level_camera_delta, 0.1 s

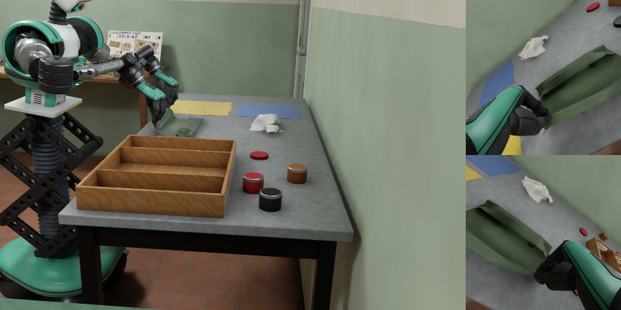R -268 421 1677, -1 100 6, 100 2 -9, 0, tips 16 45 124, 21 52 126, 5 49 127, -13 47 121, -28 49 109. L -253 417 1891, -3 100 -5, -100 -2 8, 0, tips 16 -46 124, 23 -51 126, 8 -48 125, -13 -47 122, -28 -49 109. Base. Camera 1325, 1 32 95, 100 -3 0

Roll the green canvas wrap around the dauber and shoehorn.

R516488498500498502501t504531484i499479491m500490495r500501500l500501500 L517489500500500503501t503470484i496520491m498509495r500500500 B500500500
